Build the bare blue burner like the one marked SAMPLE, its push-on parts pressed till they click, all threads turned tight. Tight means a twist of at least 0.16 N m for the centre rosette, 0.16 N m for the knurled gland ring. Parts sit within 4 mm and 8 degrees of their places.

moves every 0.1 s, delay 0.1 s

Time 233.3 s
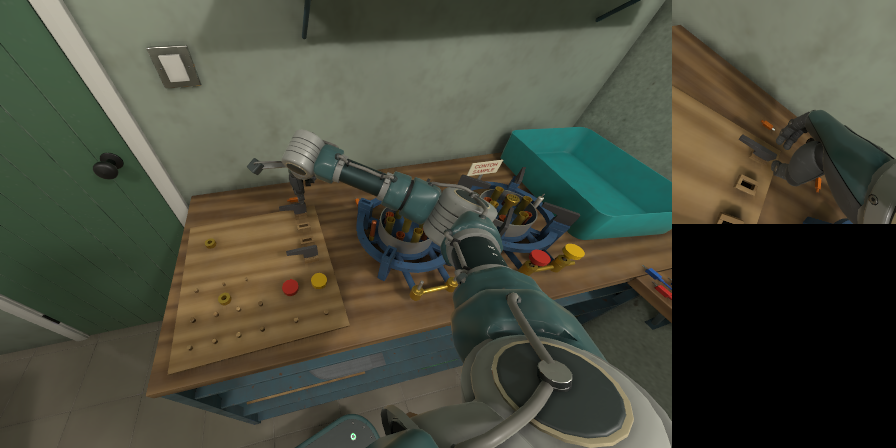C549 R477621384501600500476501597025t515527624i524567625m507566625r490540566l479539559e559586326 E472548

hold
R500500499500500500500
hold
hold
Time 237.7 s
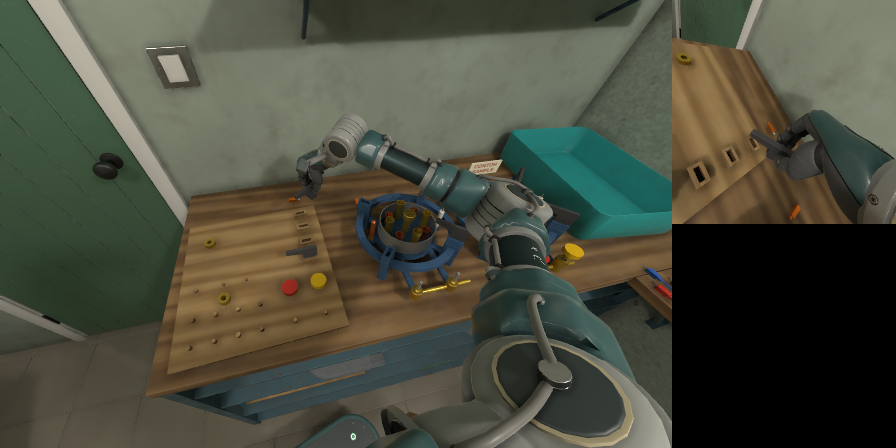C549 R489613382499600504426496567004t515537624i524555625m507556625r490542556l478542551e576579322 E472548

R524491495502468502500
R524492495502468502500
R523493495501468502500
R523494496501468502500
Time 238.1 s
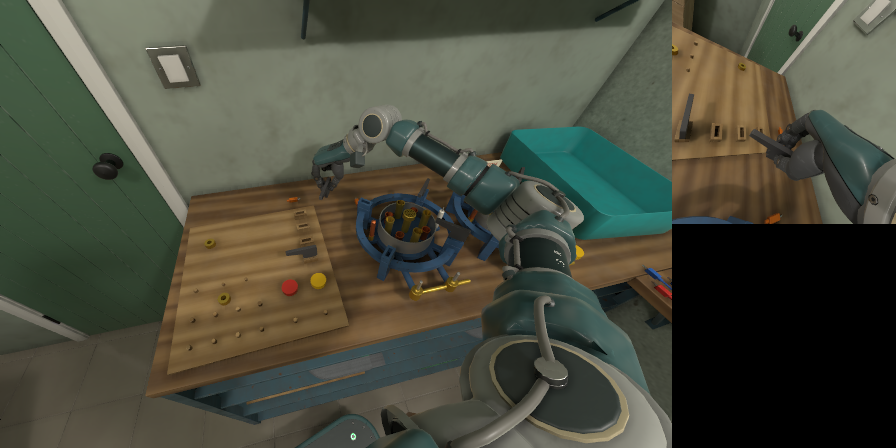C549 R499609381494600505403492525003t515537624i524555625m507556625r490542556l478542551e583576319 E472548

R523495495501468503500
R523495495501468503500
R523496495501468502500
R523496495500468502500
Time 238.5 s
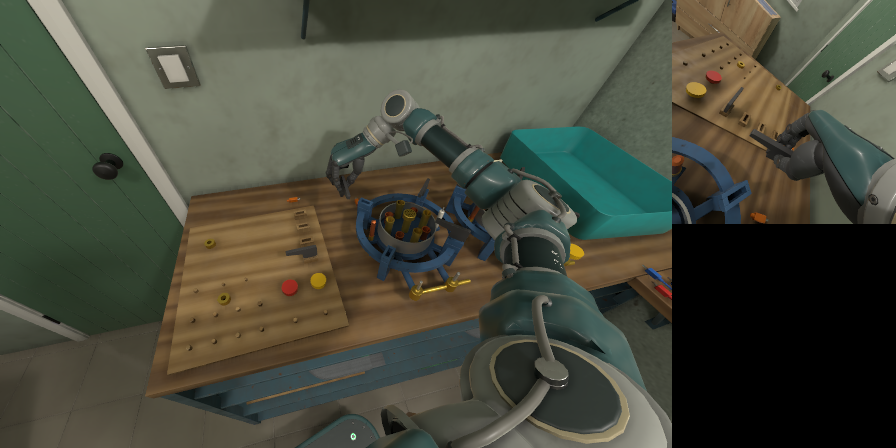C549 R509607379487599502403488478003t515537624i524555625m507556625r490542556l478542551e581577319 E472548

R523498495499468502500
R522499495499468502500
R520501495499471501500
R518502495499474501500e478489511
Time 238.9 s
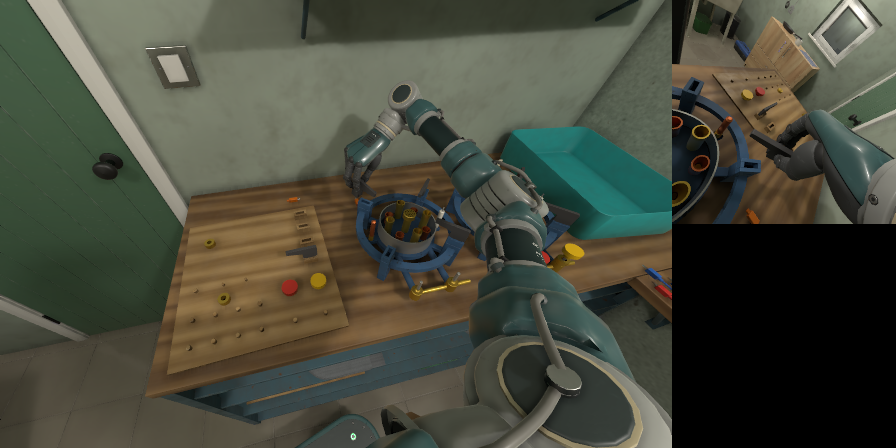C549 R519607378483598494425484436003t515537624i524555625m507556625r490542556l478542551e573575324 E472548

R514504496500480500500e484486510
R510505497500486499500e490482507
R505503497500493499500e494488505
Rt502513496r500501500e497495502
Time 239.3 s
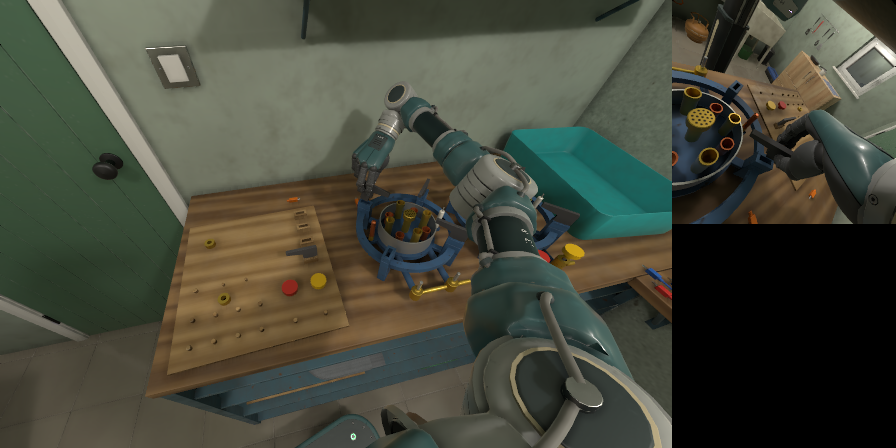C549 R525609377485598489444482419003t515537624i524555625m507556625r490542556l478542551e567570328 E472548

hold
hold
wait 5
R499499497
hold
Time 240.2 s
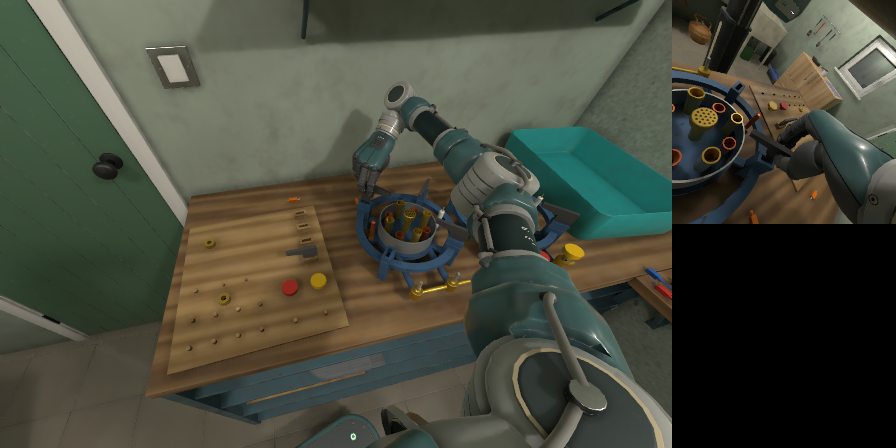C549 R525609377485598489444483419004t515537624i524555625m507556625r490543556l478542551e567569328 E472548

hold
hold
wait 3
R499500498499498500500
R499501498499496500500e490493505
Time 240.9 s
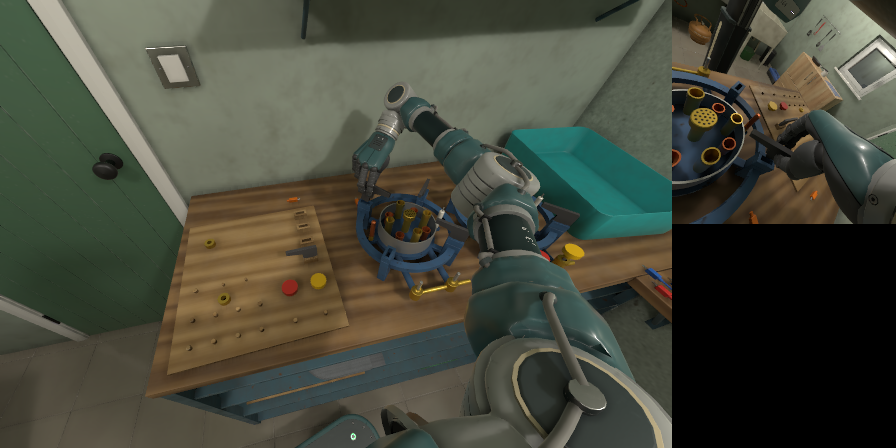C549 R525609377485598489445482419004t515537624i524555625m507556625r490543556l478542551e568569328 E472548

R499502499499497500500e491489505
R500502499
R501502498
R501502498
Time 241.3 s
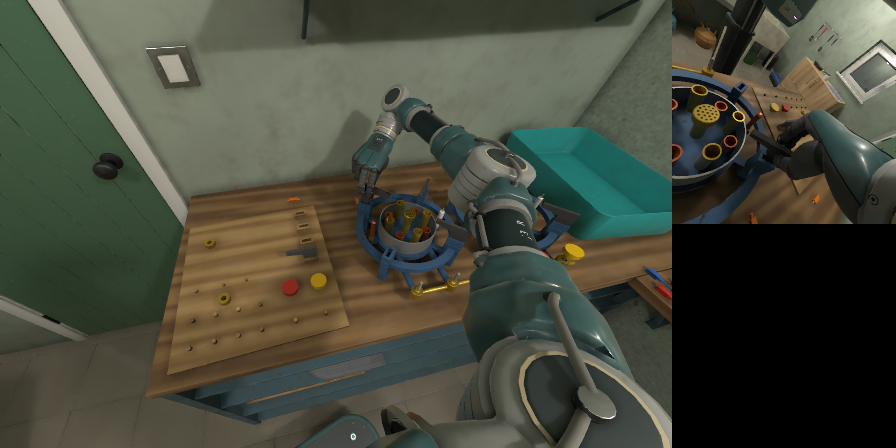C549 R525611377485598487447481417004t515537624i524555625m507556625r490543556l478542551e565566329 E472548

R502501498
R502500498
R503500499501500499500
R502500499502499497500
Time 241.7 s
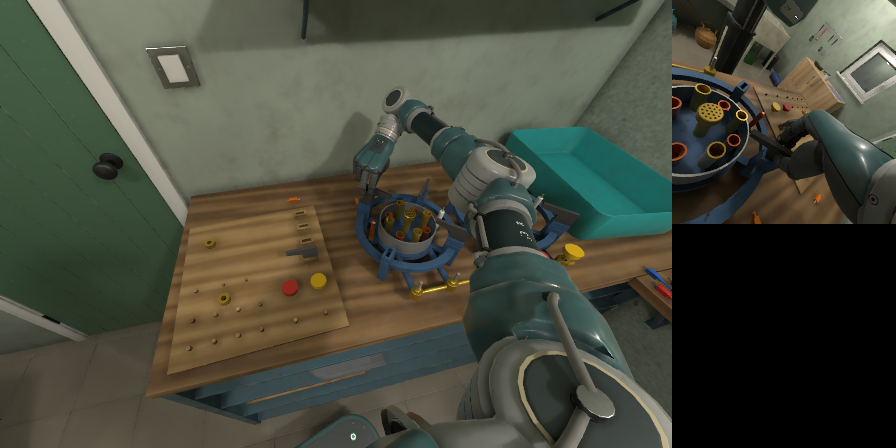C549 R526611377485598487447481417004t515537624i524555625m507556625r490543556l478542551e566567329 E472548

R499500497503499494500
R496501496504500491500
R495502495505500490500
R495503495504499490500
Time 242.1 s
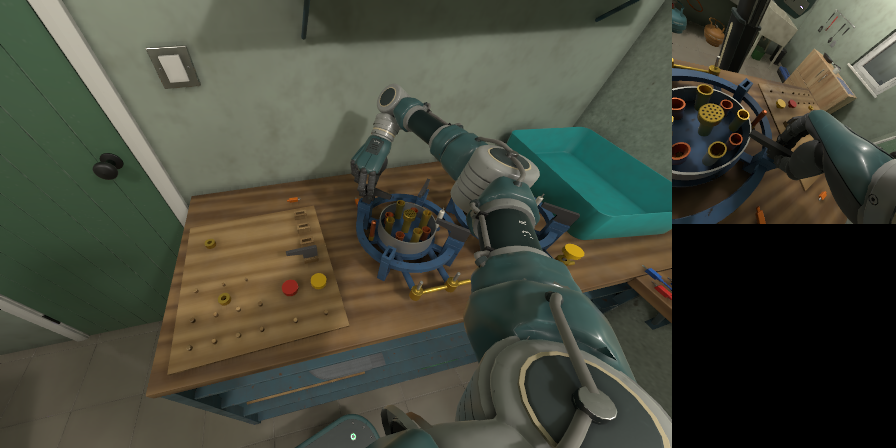C549 R526612377495600492447491416003t515537624i524555625m507555625r490543556l478542551e567566329 E472548

R495504496503499492500
R496503497502500496500
R497504497
R499504498500500499500
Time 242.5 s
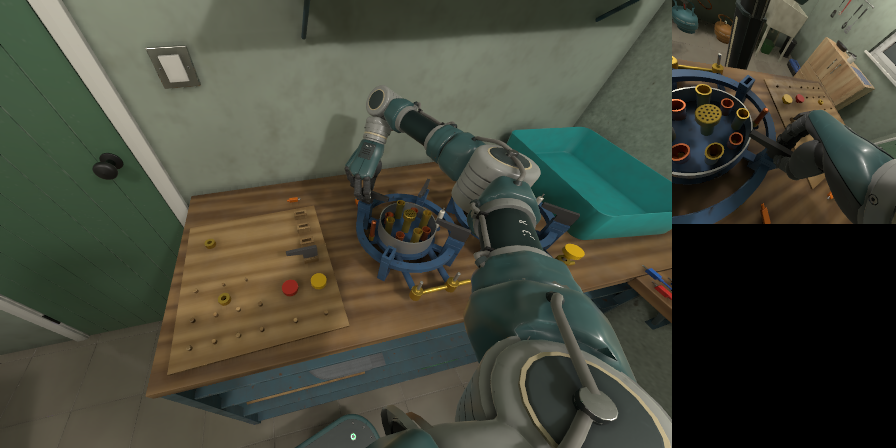C549 R525614376505600496447499415004t515537624i524555625m507555625r490543556l478542551e567566329 E472548

R499503498
R499501498
hold
hold
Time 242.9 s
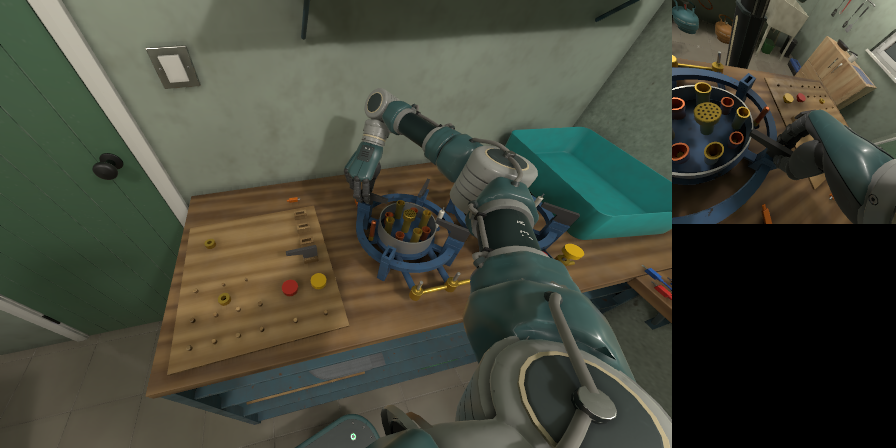C549 R524615376505600496447499415003t515537624i524555625m507555625r490543556l478542551e566566329 E472548

Rt502509497i498494498m499496498
Rt501503499i499498499m500499499
R499497498t500499500i500501500m500501500
R499495498t500499500i500501500m500501500
R500490498t500498500i500502500m500502500
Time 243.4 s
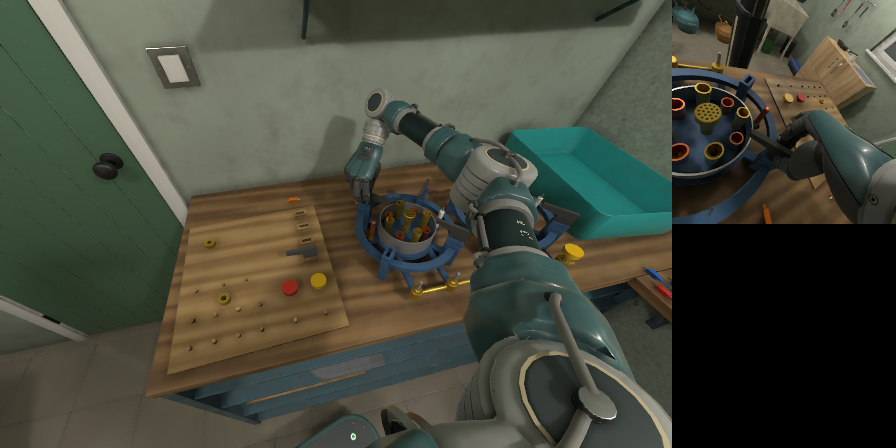C549 R524615376505600496447499415006t515535624i524556626m507556625r490543556l478542551e566566329 E472548

R500486498t500498500i500503500m500503500
R499483498t500494500i500508500m500507500r500499502l500499501
R498482497500499500500t500493500i500509500m500508500l500498504
R492482492500495501500t500495500r500498506l501497504e498491501
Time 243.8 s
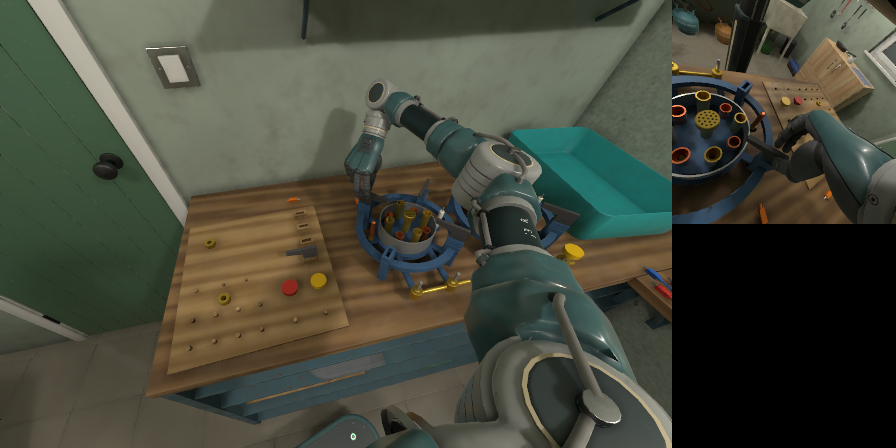C549 R524609376505600496447499415016t515531624i524561626m507561625r490542557l478541551e566564329 E472548

R483483484500490501500r500499504l501499505
R472491474501483501500e494495503
R462500467501477501500r500500502l500500503e489495504
R458509464501474501500r500500502e483495506
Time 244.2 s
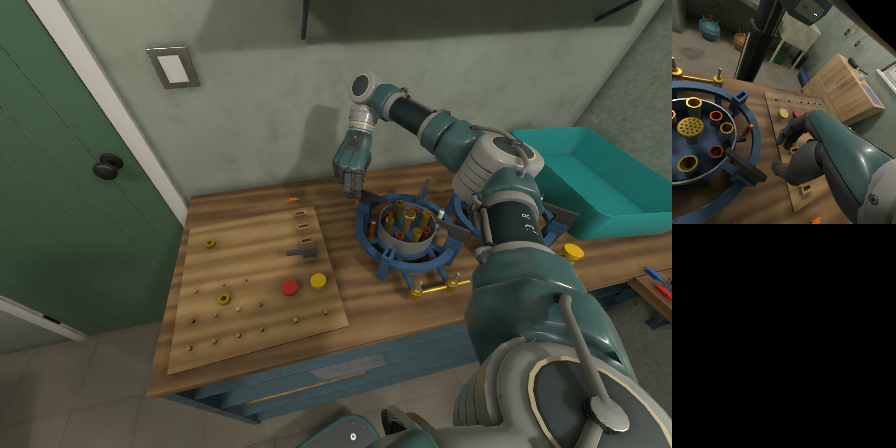C549 R515604368504600498465500406024t515528624i524566626m507566625r490541562l479540557e566561329 E472548

R458515463500474502500r500500502l500500502e480498506
R460520463500474502500r500500502
R462522465500475502500r500500502e473506506
R467525470500479502500l501500501e474503505
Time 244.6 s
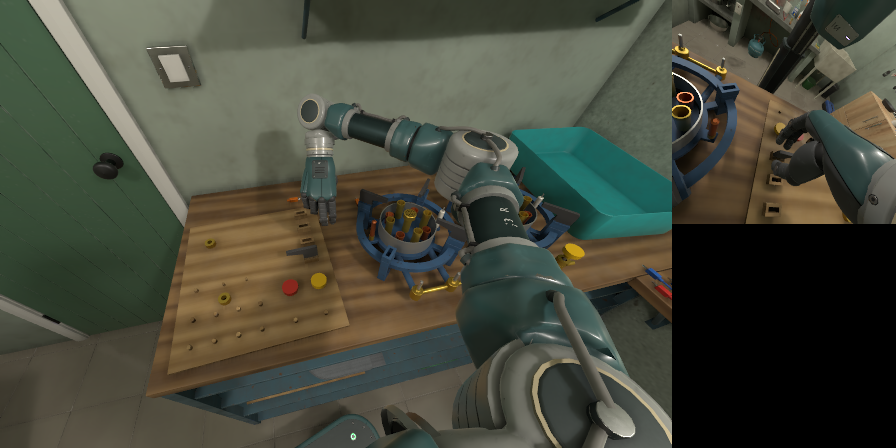C549 R497611353503600500504500400024t515527624i524566626m507566625r490541564l478540559e558561332 E472548

R474526476500484502500r500499501
R483524484500490501500
R491519491500495501500
R497510496500498501500
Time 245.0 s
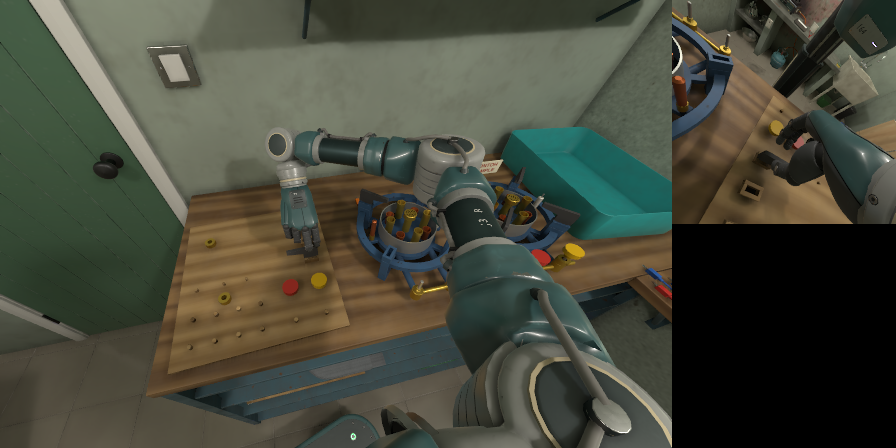C549 R488622345501600500525500403024t515527624i524566626m507566625r490540566l479539560e549563333 E472548

hold
R499499498500500500500
hold
hold
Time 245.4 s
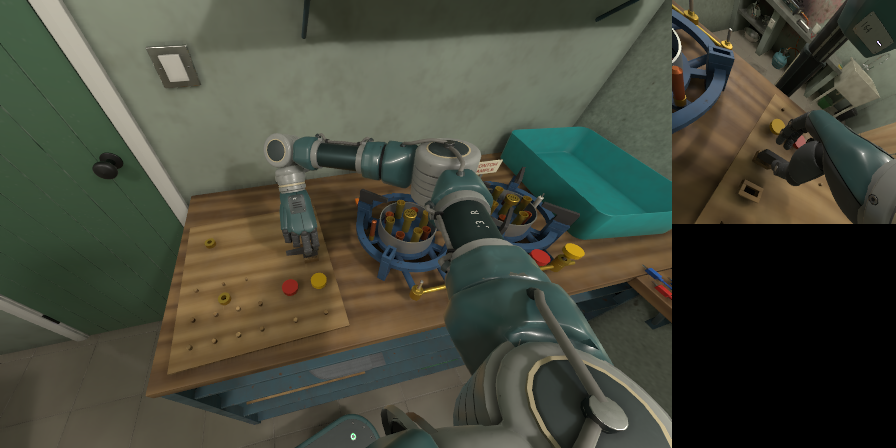C549 R487624344501600500526500403024t515527624i524566626m507566625r490540566l479539560e548565333 E472548

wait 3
R500500499
R500500500
hold
hold
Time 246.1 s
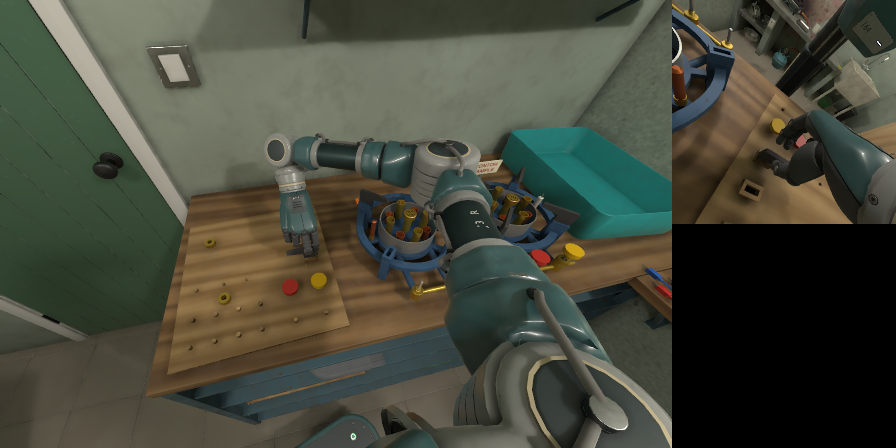C549 R487624345501600500526500403024t515527624i524566626m507566625r490540566l479539560e548565333 E472548

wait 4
R500510499t500505500i500494500m500496500
R500520499
R500522498t500505500i500494500m500496500
R499517498t500504500i500494500m500496500
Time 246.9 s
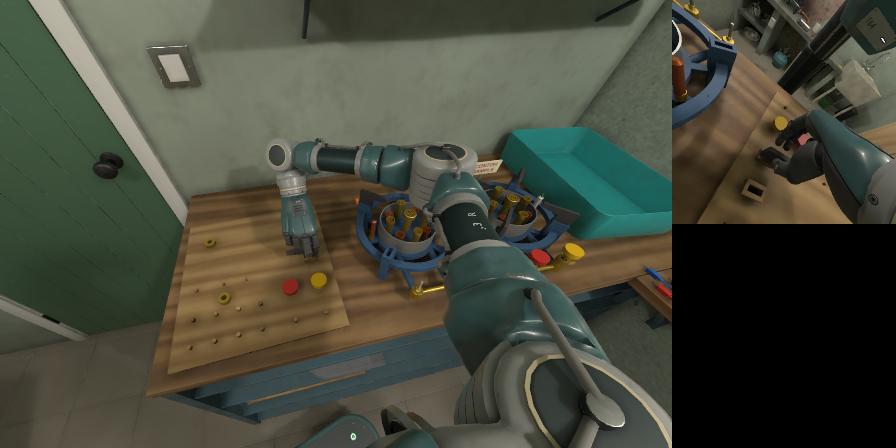C549 R487628345501600500526500403017t515531624i524562626m507563625r490540566l479539560e547567333 E472548

R499510498t500504500i500494500m500496500
R500503499t500504500i499494500m500495500
Rt500504500i499493499m500495500e500497500
R500499499t500501500i499499499m500495500
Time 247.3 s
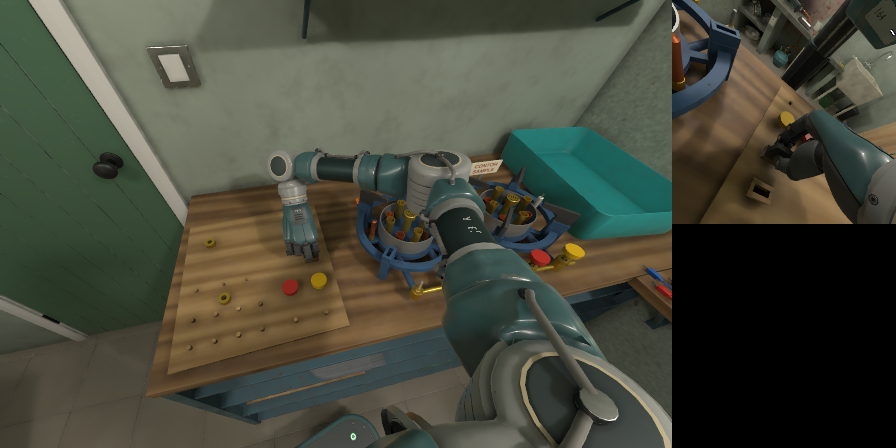C549 R487633345501600500526500403007t515535624i524556626m507558625r490540566l479539560e547570333 E472548

Rt500500499m500495500
Rt500504499i499496499m500499500
Rt501509498i499493499m499498499r500500499l500500499
Rt501514496i499491498m499496497r500500497l500500497
